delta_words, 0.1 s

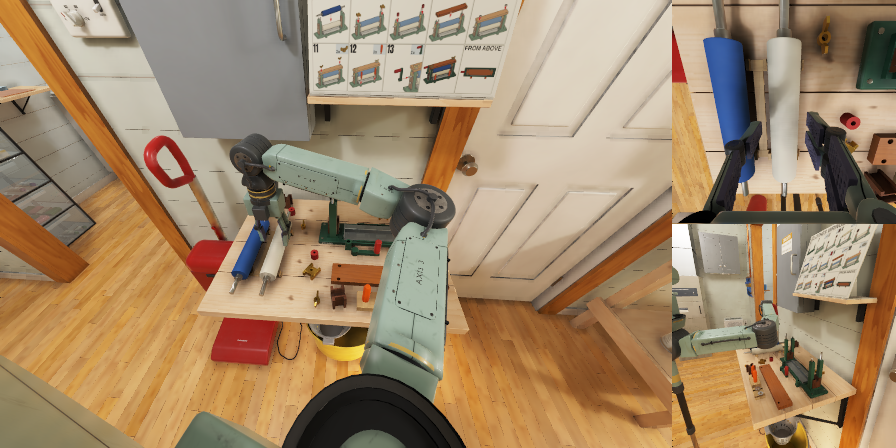R -175 465 443, 0 100 -1, 100 0 -8, 56. Base. Head 21 43. Camera 540, 0 69 73, 100 0 0

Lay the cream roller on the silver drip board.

R down 8 away 1 ccw 1 B500500500 E499499
